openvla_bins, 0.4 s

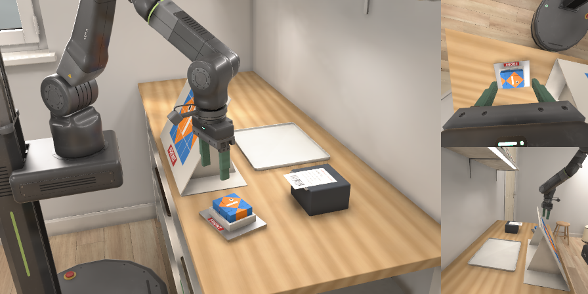R -13 47 1046, 5 90 43, -52 -34 78, 75. Base. Camera 650, -3 -90 -43

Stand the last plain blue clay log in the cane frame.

120 117 133 128 127 130 173 128 128 128
